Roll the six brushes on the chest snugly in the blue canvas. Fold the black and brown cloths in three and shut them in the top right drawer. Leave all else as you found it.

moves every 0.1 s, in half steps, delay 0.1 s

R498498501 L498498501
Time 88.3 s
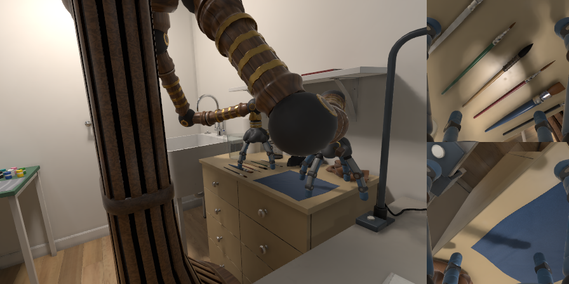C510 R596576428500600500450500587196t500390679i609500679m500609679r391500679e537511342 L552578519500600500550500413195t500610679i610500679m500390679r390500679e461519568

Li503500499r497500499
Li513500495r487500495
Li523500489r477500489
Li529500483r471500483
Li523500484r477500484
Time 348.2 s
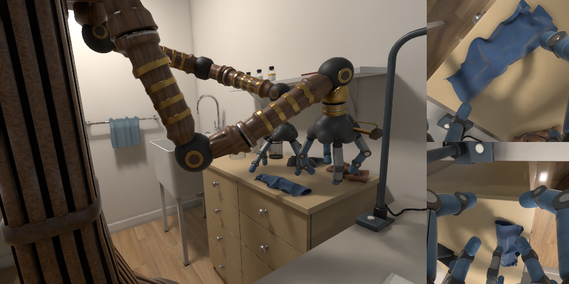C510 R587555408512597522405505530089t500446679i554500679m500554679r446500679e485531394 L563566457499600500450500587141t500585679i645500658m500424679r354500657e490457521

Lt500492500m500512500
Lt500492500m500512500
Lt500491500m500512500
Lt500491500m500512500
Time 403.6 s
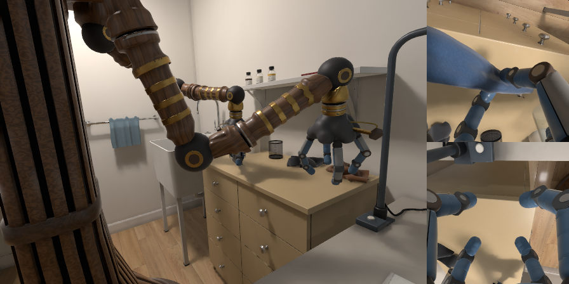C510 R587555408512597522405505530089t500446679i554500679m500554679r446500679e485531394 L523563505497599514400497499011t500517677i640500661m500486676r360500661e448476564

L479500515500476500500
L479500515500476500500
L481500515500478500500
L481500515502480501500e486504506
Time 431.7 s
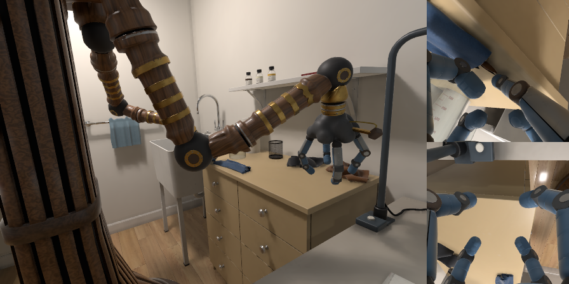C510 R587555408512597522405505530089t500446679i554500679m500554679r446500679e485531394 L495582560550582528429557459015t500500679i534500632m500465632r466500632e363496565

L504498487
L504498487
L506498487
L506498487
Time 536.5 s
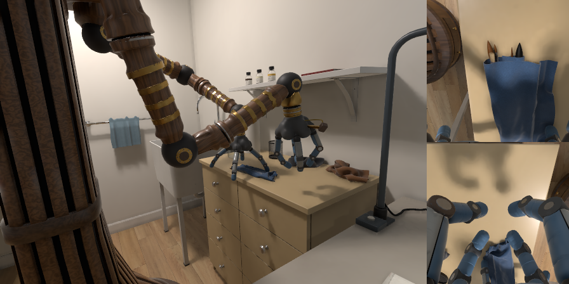C510 R575559440515599509404512527048t500466678i534500679m500534678r466500679e473532407 L527584507495600505526497596195t500637659i638500662m500362662r362500662e462459561

hold
L498498499
L498494499r499501500
L499484498
L501476496
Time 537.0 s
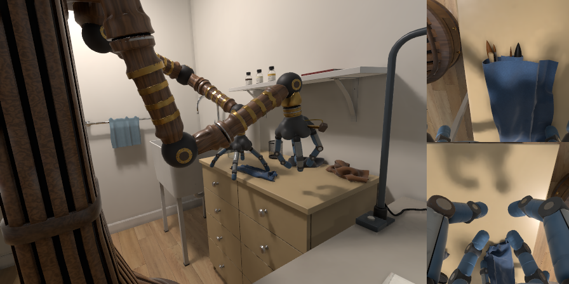C510 R575559440515599509404512527048t500466678i534500679m500534678r466500679e473532407 L527582507495600505526497596195t500637659i638500662m500362662r361500661e462458561

L503474490r501500500
L508476479
L516484465
L522490454e535500466
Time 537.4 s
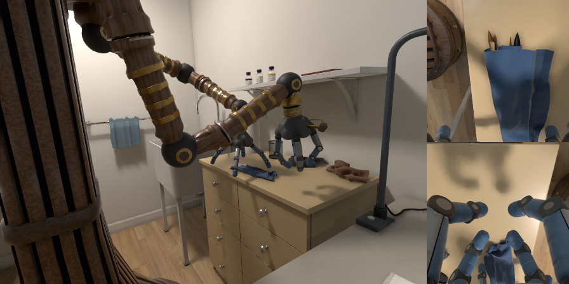C510 R575559440515599509404512527048t500466678i534500679m500534678r466500679e473532407 L530578502495600505526497596195t500637659i638500662m500362662r363500662e465456560

L520494452
L519500458
L512514472
L504524487
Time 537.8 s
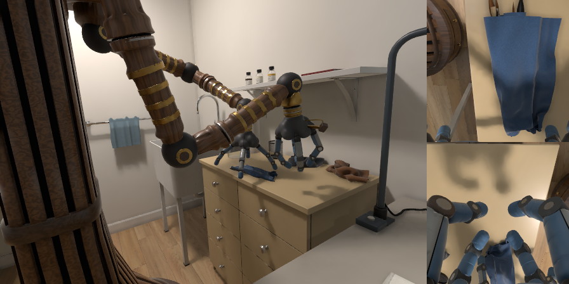C510 R575559440515599509404512527048t500466678i534500679m500534678r466500679e473532407 L533579494495600505526496596195t500637659i638500662m500362662r363500662e471458553

L500528494
L499524498
L498512499
L498502499
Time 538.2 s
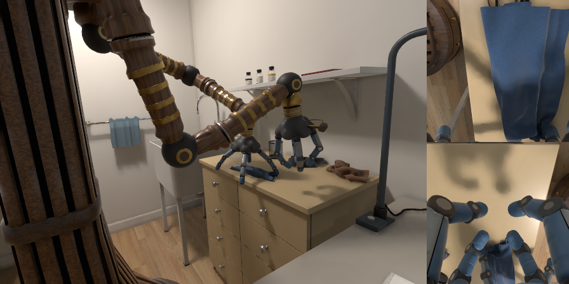C510 R575559440515599509404512527048t500466678i534500679m500534678r466500679e473532407 L534584494495600505526497596195t500637659i638500662m500362662r363500662e471461551

L501498498
L502498499
L504498499
L507498498
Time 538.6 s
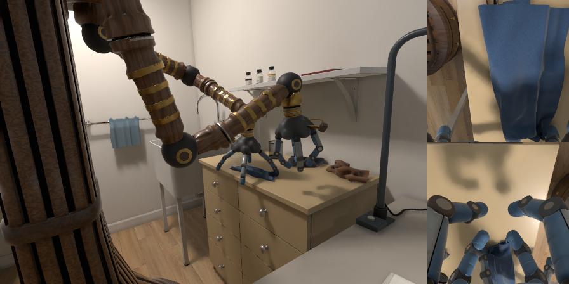C510 R575559440515599509404512527048t500466678i534500679m500534678r466500679e473532407 L535584494495600505526497596195t500637659i638500662m500362662r363500662e471461551

L507500496
L507500496
L509498496
L509498496e512498487
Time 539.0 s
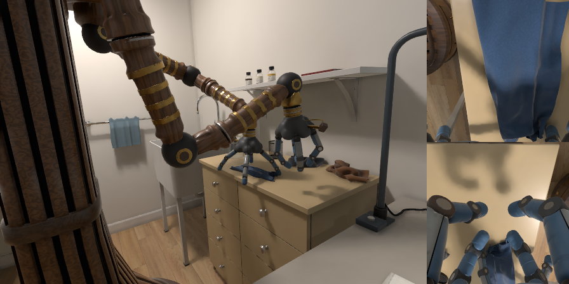C510 R575559440515599509404512527048t500466678i534500679m500534678r466500679e473532407 L537584493495600505526497596195t500637659i638500662m500362662r363500662e472462549

L509498496
L509498496
L509498496
L509498496
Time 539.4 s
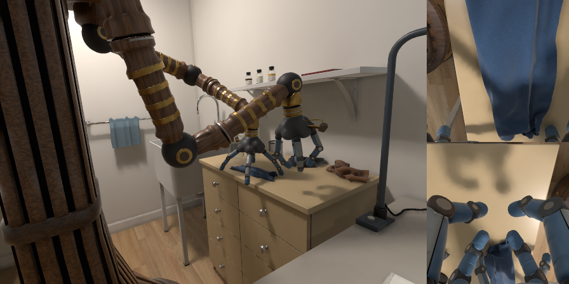C510 R575559440515599509404512527048t500466678i534500679m500534678r466500679e473532407 L539584492495600505526497596195t500637659i638500662m500362662r363500662e474461547

L507498496
L505498497
L504498499
L502500499
